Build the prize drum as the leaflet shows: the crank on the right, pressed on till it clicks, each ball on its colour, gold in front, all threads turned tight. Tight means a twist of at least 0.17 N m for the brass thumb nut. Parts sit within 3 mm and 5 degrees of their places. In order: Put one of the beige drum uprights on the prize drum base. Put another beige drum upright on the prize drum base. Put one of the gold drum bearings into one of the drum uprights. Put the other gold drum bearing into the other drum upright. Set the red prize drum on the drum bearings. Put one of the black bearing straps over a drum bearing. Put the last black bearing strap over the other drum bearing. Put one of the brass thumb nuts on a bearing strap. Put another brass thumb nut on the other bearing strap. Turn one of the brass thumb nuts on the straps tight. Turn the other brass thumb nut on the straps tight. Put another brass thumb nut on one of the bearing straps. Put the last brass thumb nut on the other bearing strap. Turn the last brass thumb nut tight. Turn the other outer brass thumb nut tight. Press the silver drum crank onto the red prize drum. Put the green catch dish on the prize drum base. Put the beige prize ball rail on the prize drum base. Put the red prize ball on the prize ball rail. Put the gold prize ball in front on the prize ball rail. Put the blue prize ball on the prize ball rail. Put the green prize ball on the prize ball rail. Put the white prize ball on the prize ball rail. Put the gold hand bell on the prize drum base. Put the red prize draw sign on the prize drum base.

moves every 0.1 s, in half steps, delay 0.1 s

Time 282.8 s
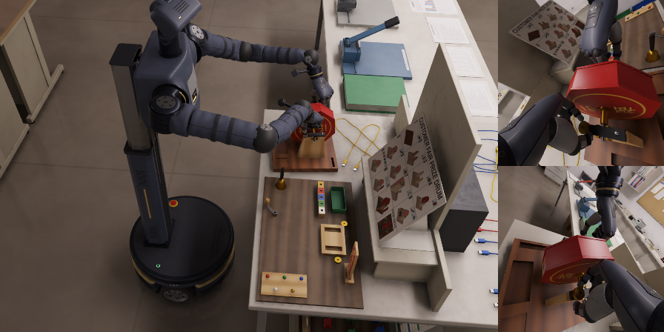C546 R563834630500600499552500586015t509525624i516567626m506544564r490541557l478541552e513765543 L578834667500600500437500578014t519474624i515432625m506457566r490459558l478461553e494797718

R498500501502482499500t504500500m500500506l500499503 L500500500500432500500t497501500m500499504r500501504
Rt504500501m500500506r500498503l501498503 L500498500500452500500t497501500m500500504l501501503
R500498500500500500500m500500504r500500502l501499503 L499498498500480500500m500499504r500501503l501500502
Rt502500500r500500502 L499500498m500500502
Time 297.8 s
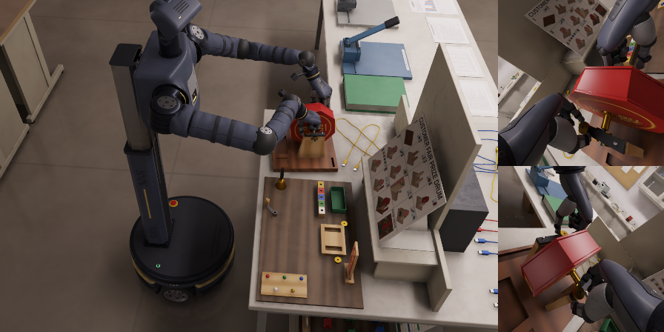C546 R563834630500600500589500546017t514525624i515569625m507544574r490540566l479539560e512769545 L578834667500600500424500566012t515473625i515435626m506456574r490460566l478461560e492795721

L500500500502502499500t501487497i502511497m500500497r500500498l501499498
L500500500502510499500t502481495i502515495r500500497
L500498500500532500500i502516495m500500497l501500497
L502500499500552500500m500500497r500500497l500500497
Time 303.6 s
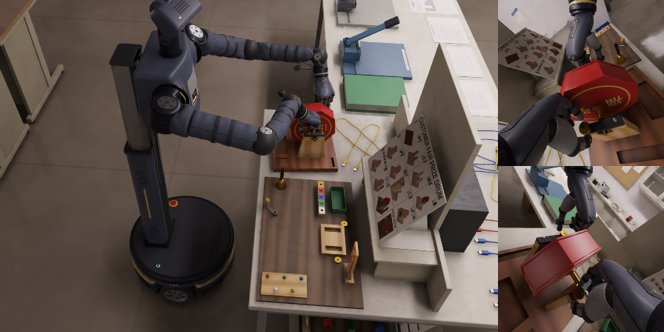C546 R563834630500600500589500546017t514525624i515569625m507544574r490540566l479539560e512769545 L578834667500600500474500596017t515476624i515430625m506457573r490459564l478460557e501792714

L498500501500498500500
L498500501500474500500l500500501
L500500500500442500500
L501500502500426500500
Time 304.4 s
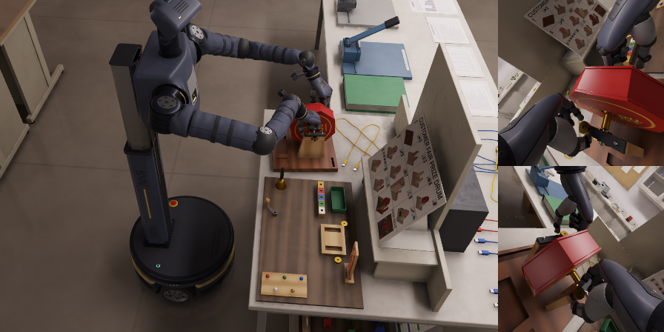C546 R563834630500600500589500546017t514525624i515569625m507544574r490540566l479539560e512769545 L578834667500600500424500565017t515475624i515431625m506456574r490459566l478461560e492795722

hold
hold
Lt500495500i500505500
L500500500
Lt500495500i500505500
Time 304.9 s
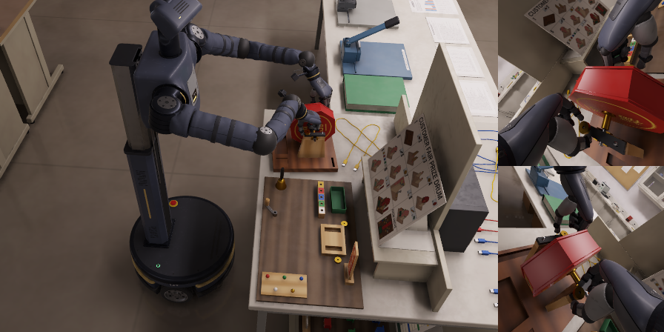C546 R563834630500600500589500546017t514525624i515569625m507544574r490540566l479539560e512769545 L578834667500600500424500565016t515475624i515432626m506456574r490459566l478461560e492795722

Lt500501500i500505500
L500500500500502500500t500495499i500505499l500500499
Lt501486496i502513496m500500497r500500497l500500498
Lt502477493i503520492l501500497
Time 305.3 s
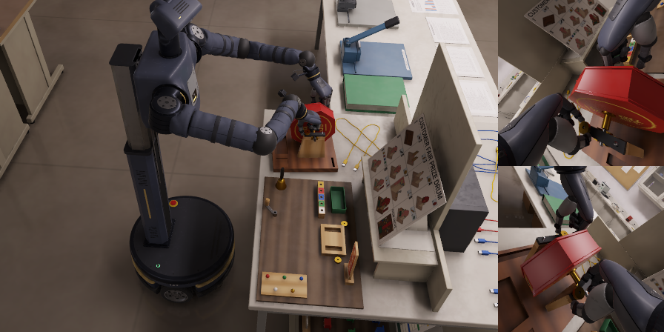C546 R563834630500600500589500546017t514525624i515569625m507544574r490540566l479539560e512769545 L578834667500600500425500566011t515473625i515436626m506456574r490459566l478461559e492795722

L498500501500504500500t502477492i503521492m500500497r500500497
L500500500499516498500t501484495i502513495m500500497r500500497l501499497
L500500500499530498500t501490498i501508498m500500497r500500497
L500500500500538500500m500500497r500500497l500500498
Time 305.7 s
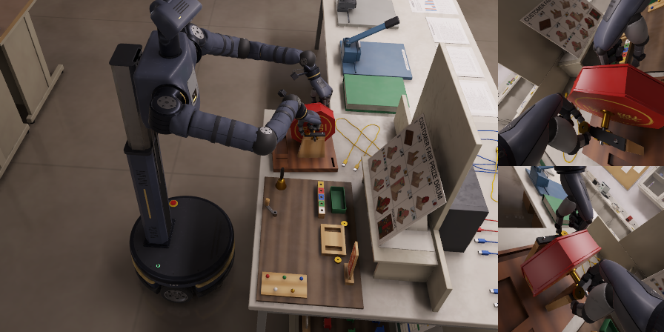C546 R563834630500600500589500546017t514525624i515569625m507544574r490540566l479539560e512769545 L578834667500600500431500572009t515471624i515437625m506456570r490460562l479460556e493795721

L500500500500538500500m500500497r500500497l500500498
L499500498500524500500m500500497l500500498
Li502510497m500500497r500499497l500499498
Lt498490497m500500497l500499498
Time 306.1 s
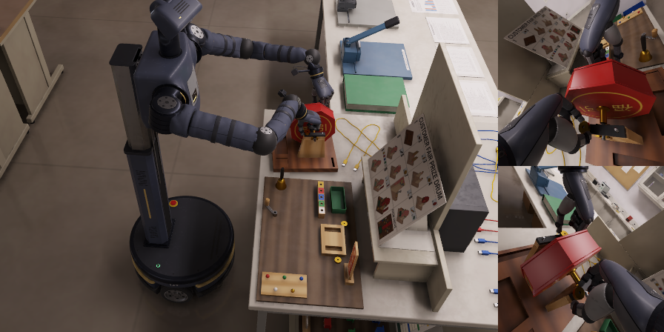C546 R563834630500600500589500546017t514525624i515569625m507544574r490540566l479539560e512769545 L578834667500600500448500586009t517470624i515437625m506456566r490460559l479460553e496794719

Lt498489497i502511497m500500497
L500500500500502500500i502511496m500499498r499499499l500499499
L500500500500516500500t498486496i502513496
L499500498500526500500t498484495i502516495r500499499
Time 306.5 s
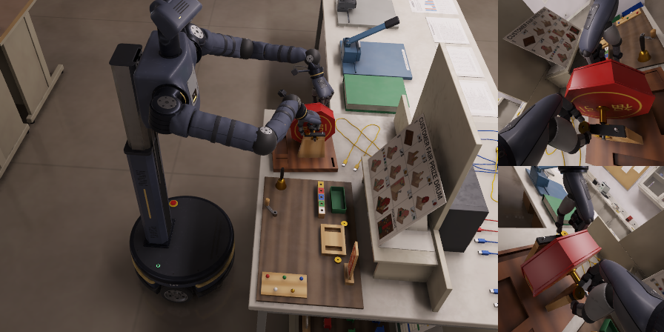C546 R563834630500600500589500546017t514525624i515569625m507544574r490540566l479539560e512769545 L578834667500600500450500587009t517470624i516437625m506455563r490458557l478458551e496794719

L499500498500520500500t499482494i503518494r500499499
Lt499480493i504520493
Li504521492
Lt497480493
hold
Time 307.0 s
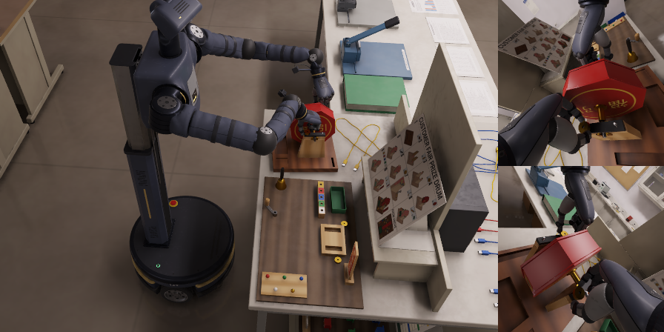C546 R563834630500600500589500546017t514525624i515569625m507544574r490540566l479539560e512769545 L578834667500600500460500592008t518469624i516437625m506455563r490457556l478458551e498793717

L500500500500510500500
L500500500500526500500
L499498498500524500500
L500498500500512500500
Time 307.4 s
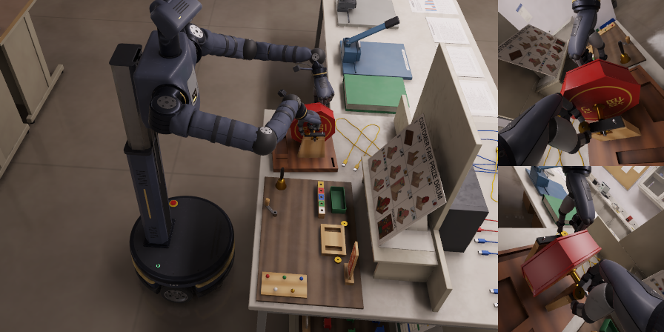C546 R563834630500600500589500546017t514525624i515569625m507544574r490540566l479539560e512769545 L578834667500600500472500596008t518469624i516437625m506455563r490457556l478458551e500792715

hold
hold
L499500498500504500500
L499500498500518500500
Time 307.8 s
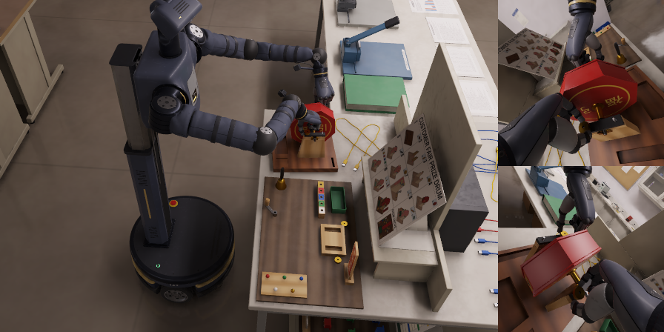C546 R563834630500600500589500546017t514525624i515569625m507544574r490540566l479539560e512769545 L578834667500600500474500596008t519469624i516437625m506455563r490457556l478458551e500792715

L498500501500530500500t495480493
L500500500500524500500
Lt497479493i502520492
L500500500
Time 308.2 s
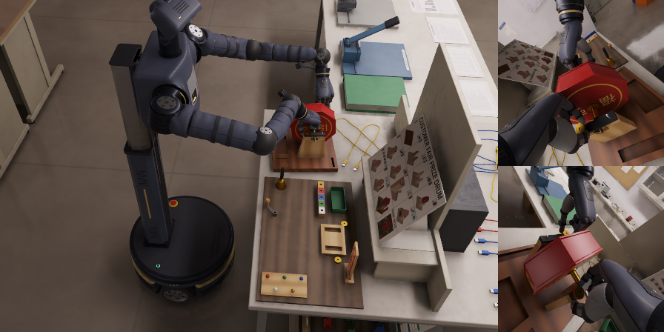C546 R563834630500600500589500546017t514525624i515569625m507544574r490540566l479539560e512769545 L578834667500600499489501599005t514468624i517440625m506455563r490457556l478458551e503791712

hold
Lt502480493
Lt502481493i503518493
Lt501491497i502509497
Lt499500500i500499500
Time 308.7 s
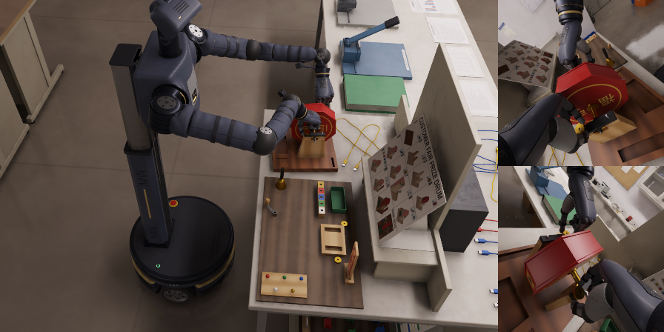C546 R563834630500600500589500546017t514525624i515569625m507544574r490540566l479539560e512769545 L578834667500600500489500599005t513468624i516440624m506455563r490457556l478458551e503791712

Lt500502500i500498500
Lt499502500i499498500
Lt500503500i500497500
L502500499t500505500i500495500m500501503r500501502l500501502
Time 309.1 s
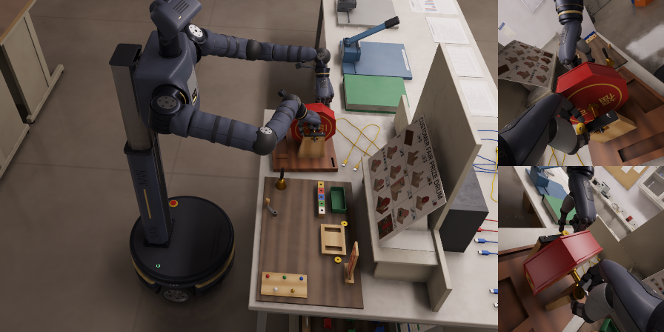C546 R563834630500600500589500546017t514525624i515569625m507544574r490540566l479539560e512769545 L578834667500600500489500599010t514471624i515437625m506455563r490457556l478458551e503791712

Lt501505500i500494500r500501504
Lt501504500i499495500m500502507r500503505l501502505
Lt501501500i499498500m500501507r500501506l500501504
Lm500500506l500500503
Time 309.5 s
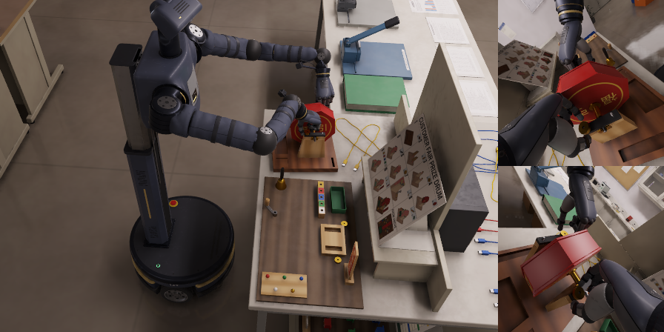C546 R563834630500600500589500546017t514525624i515569625m507544574r490540566l479539560e512769545 L578834667500600500489500599018t514476624i515431625m506457568r490460560l478460555e504790712

Lm500499504r500499503l500500503
Li500500501m500500502r500500502
Lm500500502r500500502
hold
Lr500500501l501501501
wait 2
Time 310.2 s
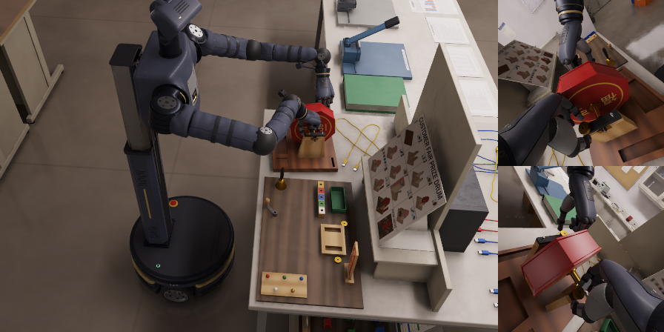C546 R563834630500600500589500546017t514525624i515569625m507544574r490540566l479539560e512769545 L578834667500600500489500599017t515476624i515430626m507457574r490460566l479461559e504790712

L500500500500464500500i500503499e477506530
L500500500501428502500t500499500i500502499
L499500503500416500500i500501500
L500498500499422498500
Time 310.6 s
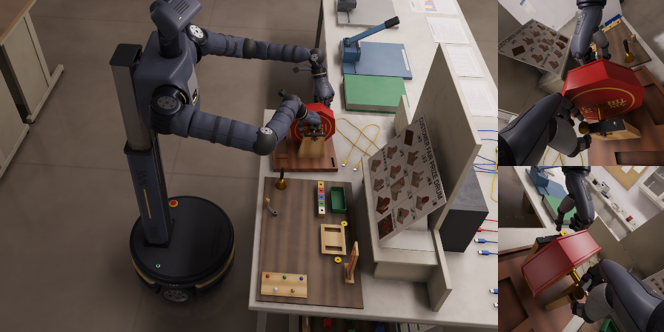C546 R563834630500600500589500546017t514525624i516569625m507544574r490540566l479539560e512769545 L578834667499600500456500590016t515475624i515432625m507457574r490460566l479461560e499792717

L499498498499452498500
hold
hold
hold
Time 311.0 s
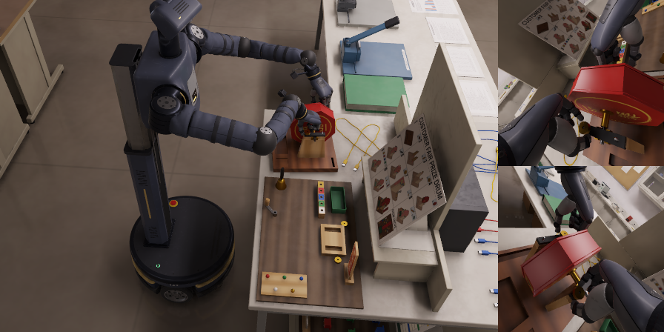C546 R563834630500600500589500546017t514525624i516569625m507544574r490540566l479539560e512769545 L578834667501600500432500573016t515475624i515431626m507457574r490460566l479461560e493793722

Li500503500
Lt500496501i500506500
L500500500i500506500
L500500500500498500500t500496500i500506500
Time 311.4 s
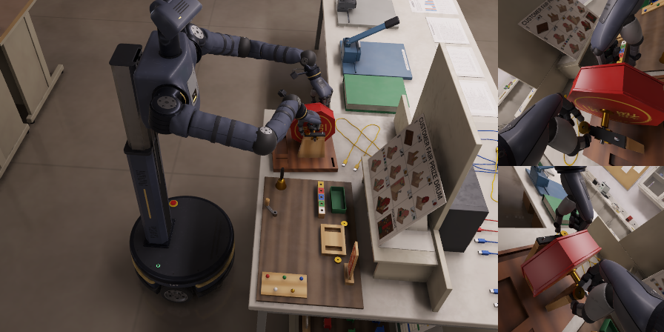C546 R563834630500600500589500546017t514525624i516569625m507544574r490540566l479539560e512769545 L578834667501600500432500573013t515473625i515435626m507457574r490460566l479461560e493793722

Li500504499
Lt502483495i503517494m500500498r500500498l500500499
Lt503470488i505529487m500500497r500500497l500500497
Lt505463483i507535482m500500497l501500497
Lt505465484m500500497r500500497
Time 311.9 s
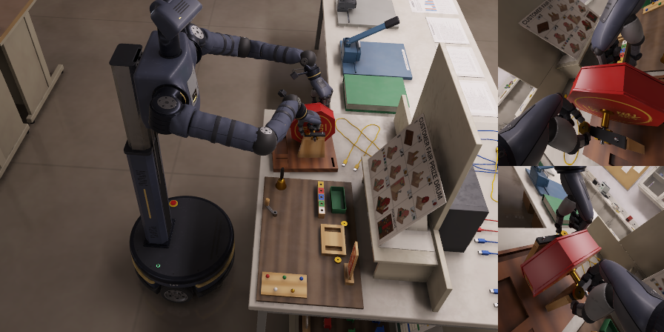C546 R563834630500600500589500546017t514525624i516569625m507544574r490540566l479539560e512769545 L578834667501600500431500573009t514471624i516438625m507456572r490460564l479461558e493794722

Lm500500497r500500497l501499497
Lm500500497
Lm500500497r500500497l500500498
Lm500500497r500499497l500500498
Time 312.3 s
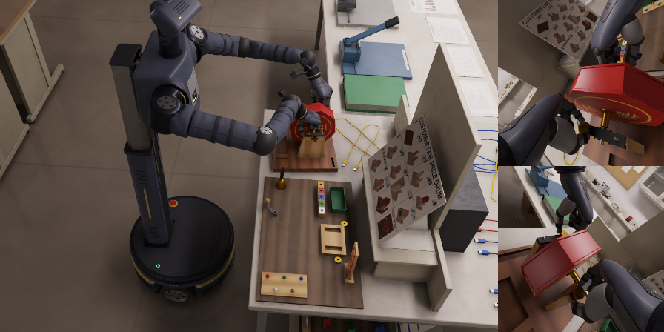C546 R563834630500600500589500546017t514525624i516569625m507544574r490540566l479539560e512769545 L578834667501600500431501573008t514470624i516438625m507456569r490460561l479460555e493794722

hold
L500500500500512500500t507465484m500500497r500499498l500499498
L500500500500530500500
L500498500501526502500m500499498r499499498
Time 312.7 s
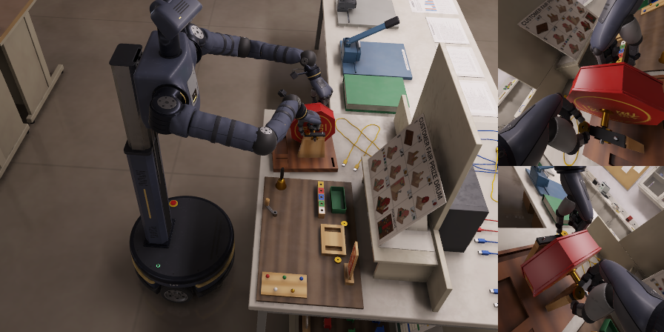C546 R563834630500600500589500546017t514525624i516569625m507544574r490540566l479539560e512769545 L578834667501600500437501577008t515470624i516438625m507456565r490459558l479460552e494793721

L499500498501512502500
Lt503466484m500499499l500499499
hold
hold
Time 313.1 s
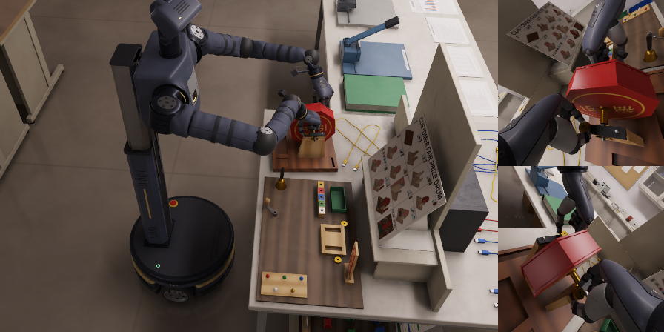C546 R563834630500600500589500546017t514525624i516569625m507544574r490540566l479539560e512769545 L578834667500600500444500583008t517470624i515438625m507455563r490458556l478459551e495793720

L499498498500510500500
L497498499500526500500
L500500500500524500500
hold
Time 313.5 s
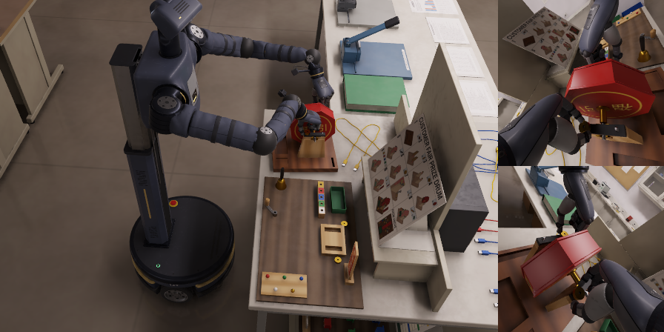C546 R563834630500600500589500546017t514525624i516569625m507544574r490540566l479539560e512769545 L578834667500600500452500588008t518469624i515438625m507455563r490458556l478459551e497793719

L497498499t499467485r500499500
hold
hold
L497500499500514500500
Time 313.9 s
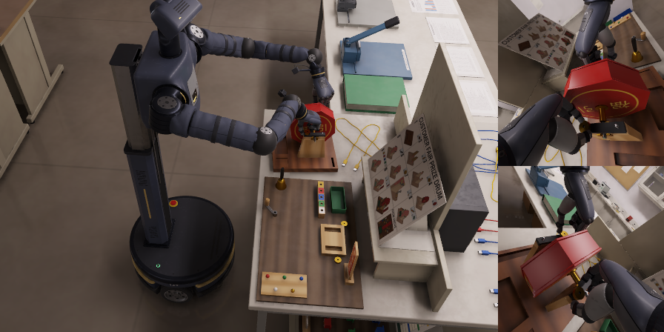C546 R563834630500600500589500546017t514525624i516569625m507544574r490540566l479539560e512769545 L578834667500600500456500590008t519469624i515438625m507455563r490457556l478459551e497792718

L497500499500526500500
L499498498500518500500
L500498500500506500500
Lt497467485i507535482
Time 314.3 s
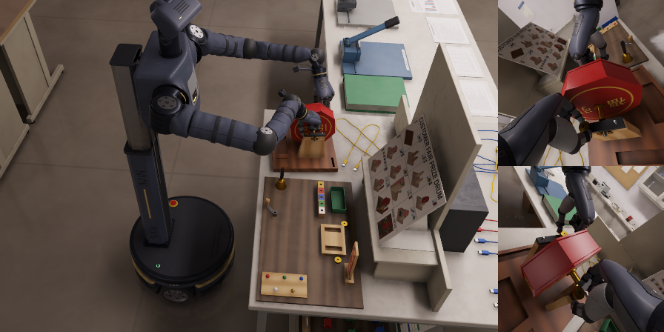C546 R563834630500600500589500546017t514525624i516569625m507544574r490540566l479539560e512769545 L578834667500600500466500594008t520469624i515438625m507455563r490457556l478459551e499792717

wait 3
Lt497482494i503519493
Lt500499500i500501500
Lt500501500i500499500
Lt500502500i500497500
Lt499503499i500497499
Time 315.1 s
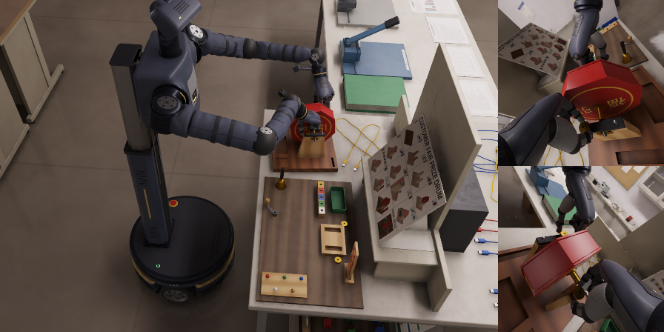C546 R563834630500600500589500546017t514525624i516569625m507544574r490540566l479539560e512769545 L578834667500600500467500594011t520471624i515436626m507455563r490457556l478459551e499792717

Lt498505500i500496500m500500502r500501502l500501501
Lt497504500m500500504r500501504l501503503
Lt497502500m500500506l501502505
Lt497500500m500501505r500501506
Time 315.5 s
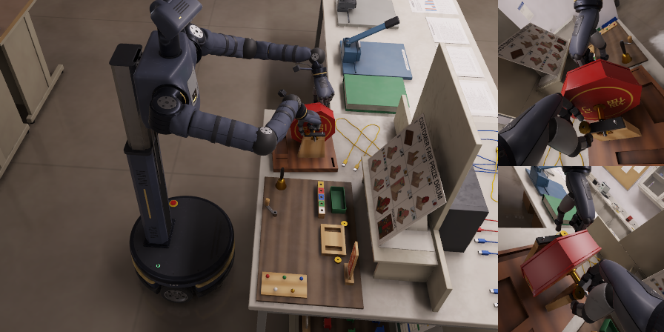C546 R563834630500600500589500546017t514525624i516569625m507544574r490540566l479539560e512769545 L578834667500600500467500594017t518476624i515432626m507455566r490459559l479461553e499792716

Ll500500502
Lm499500502r500501505l500499503
Lm499500502r500500502
Lr500500502l500500502
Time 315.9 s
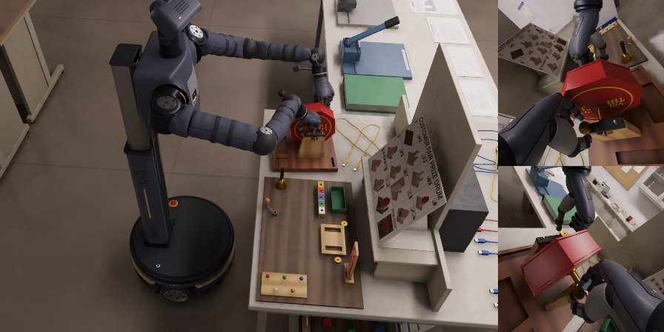C546 R563834630500600500589500546017t514525624i516569625m507544574r490540566l479539560e512769545 L578834667500600500467500594017t515475624i515431626m506456570r490460565l478461557e499792716

Lm500500502l500500501
R500490500 L499492498m500500502l500500501
R500480500 L500482500m500500502l501500501
R500478500500510500500 L501478502500470500500m500500502
R500484500500522500500 L498484501500430500500
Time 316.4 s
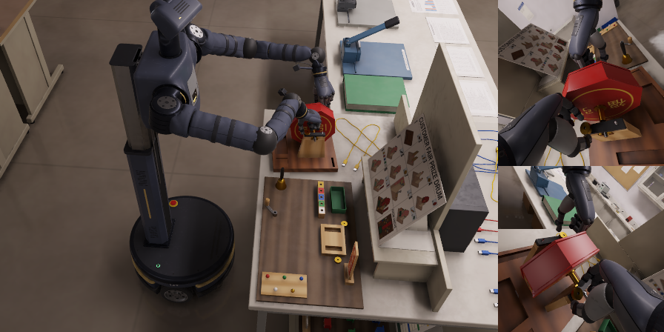C546 R563832630500600500589500546017t514525624i516569625m507544574r490540566l479539560e513768544 L578832667500600500467500594017t515475624i515431626m506456573r490460566l478460559e500791717

R498488501500528500500 L498490501500410500500e458538518
R498490501500530500500 L498492501500404500500e466548495
R499494498500530500500 L500494500500400500500e481536488
R501494497500530500500 L502492499500400500500
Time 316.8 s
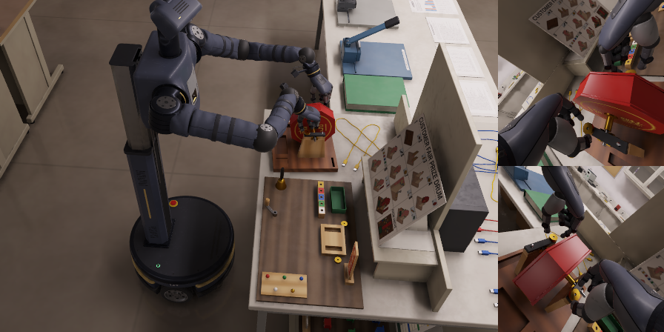C546 R563829630500600500596500527017t515525624i516569625m507544574r490540566l479539560e513767547 L578829668500600500418500558017t515475624i515431626m506456574r490460566l479461559e492797720

R500496500500524500500 L501494497500422500500
R500496500497512499500 L502496499502462499500
L500500500
R500500500500500500500
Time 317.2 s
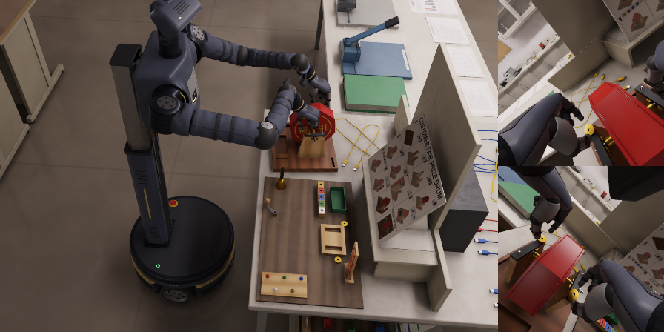C546 R563828630500600500599500511017t515525624i516569625m507544574r490540566l479539560e513768551 L579828667500600499400501507017t515475624i515431626m506456574r490460566l479461559e492801716

Re502492499 L500500500500500500500
hold
hold
hold
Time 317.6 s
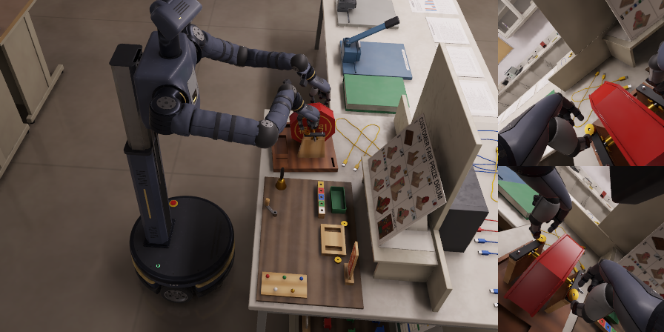C546 R563829630500600500599500511017t515525624i516569625m507544574r490540566l479539560e514766551 L579828668500600500400500507017t515475624i515431626m506456574r490460566l479461559e492802716

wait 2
Lt500504501i500494501m500500504
Lt499515503i500482502m499498521
Lt500527501i503473500m498477542
Lt500531498i507472498m499445545
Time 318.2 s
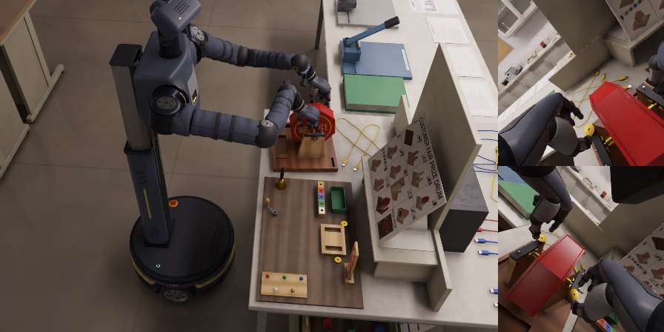C546 R563829630500600500599500511017t515525624i516569625m507544574r490540566l479539560e514766551 L579828668500600500400500507025t515481625i515424627m506457581r490460566l479461559e492802716

Lt500523496i506481496m499446528
Lt500512497i506490498m502460508
Lm502483500
hold
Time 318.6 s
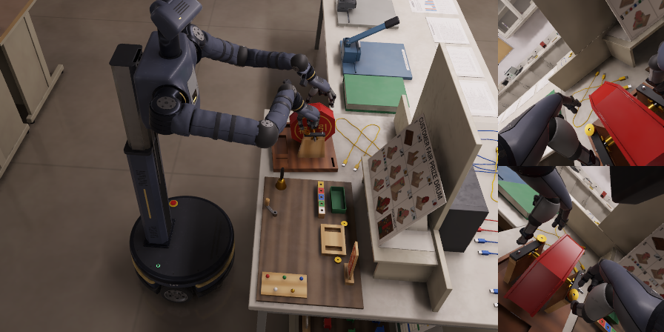C546 R563829630500600500599500511017t515525624i516569625m507544574r490540566l479539560e514766551 L579828668500600500400500507096t515511623i522395624m505401625r490460566l479461559e492802716

hold
Rt500499501i500502501m500500502 Lm500499500
Rt500490502i501512502m499501514
Rt500477502i502521502m498515536
Rt501469499i505528499m498541546
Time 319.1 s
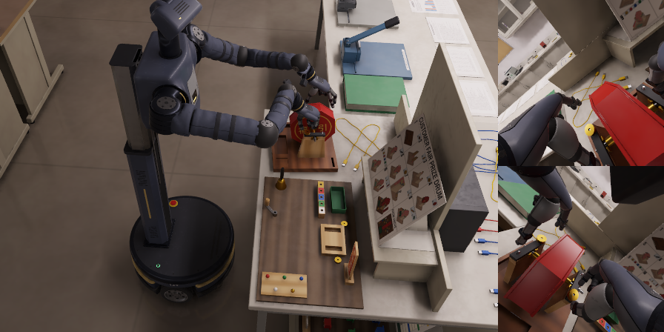C546 R563829630500600500599500511021t514522625i516573626m506543578r490540566l479539560e514766551 L579828668500600500400500507096t515512623i524394624m506394625r490460566l479461559e492802716

Rt501473497i506525497m501559535
Ri506516497m502547515
Rm502526501
hold
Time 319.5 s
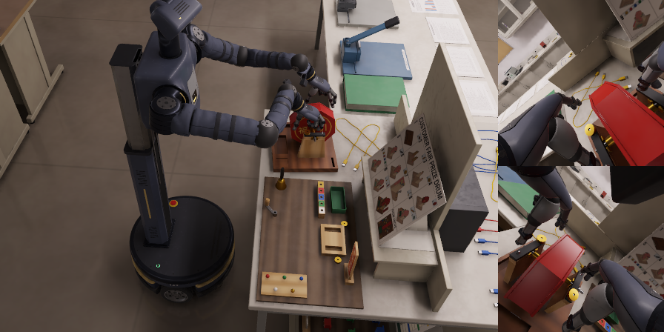C546 R563829630500600500599500511096t515490624i522605625m506598626r490540566l479539560e514766551 L579828668500600500400500507096t515512623i524394624m506394625r490460566l479461559e492802716

Rt500502500i501499500m500500499 Lt500498501i500501500m500501500
Rt500513501i500491501m500490500 Lt500486502i500509501m500509500
Rt500516501i500487501m500487500 Lt500483502i500513501m500512500
Rt500514500i500486500m500487500 Lm500512500
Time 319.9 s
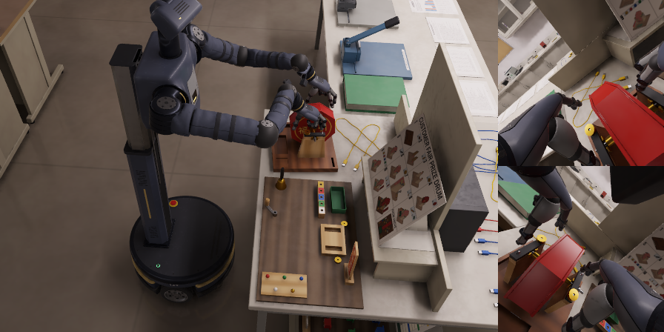C546 R563829630500600500599500511095t515492624i524603625m506602625r490540566l479539560e514766551 L579828668500600500400500507096t515509624i524398626m506396625r490460566l479461559e492802716

R500500500t500513500i500488500m500487500 Lt500491499i500509499m500512500
Rt500514500i500488500m500488500 Lt500491500i500510500m500512500
Rt500515500i500487500m500488500 Lt500489500i500511500m500512500
Rt500512500i500488500m500488500 Lt500488500i500512500m500512500
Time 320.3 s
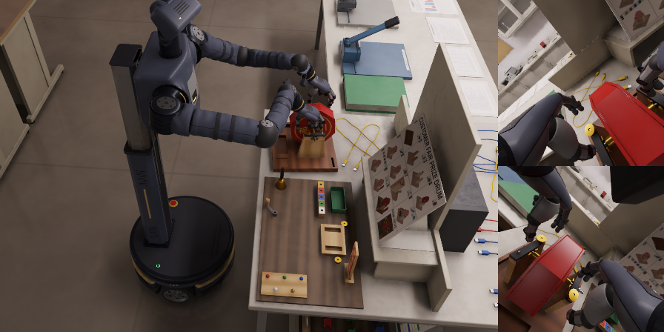C546 R563829630500600500599500511059t515511624i524585625m506585625r490540566l479539560e514766551 L579828668500600500400500507064t515492625i524413625m506413625r490460566l479461559e492802716

Rt500504500 Lt500491500i500512500m500512500
Rt501511498i499494499m500494499r500500499l500500499 Lt500492500i500505500m500505500
Rt500501500i500497500m500497500r499500500l500501500 Lt500497500i500505500m500505500
Rt500506499i500496499m500496499 Lt500500499i500501500m500501500
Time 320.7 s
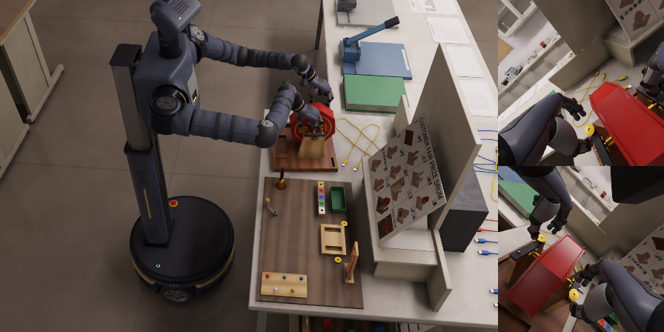C546 R563829630500600500599500511036t516523624i523573625m506573625r490540566l479539560e514766551 L579828668500600500400500507038t515480625i524426626m506427625r490460566l479461559e492802716

Rt502523493i499486497m500486496r500501498l500501498 Lt501488497i499509499m500508498r500500499l500500499
Rt500506499i500497500m500497500r501500500l500500499 Lt500497500i500502500m500502500r500501500l500501500
Rt501518495i499491499m499491498r500500498l500500498 Lt501486497i499507498m500507498r500500498l500500499
Rt498484504i501507502m500507503r500500501l500500501 Lt499505501i500497500m500498501r500500501l500500501
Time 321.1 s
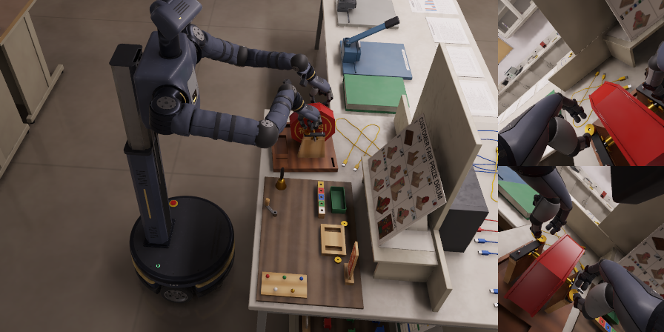C546 R563829630500600500599500511009t517539620i523563623m506563622r490541565l479540558e514766551 L579828668500600500400500507025t516472623i523432625m506432624r490460566l479461559e492802716

Rl500500501 L498502501
Lr500500501
Rr500500501 L500500500
Ri500501500l501499501
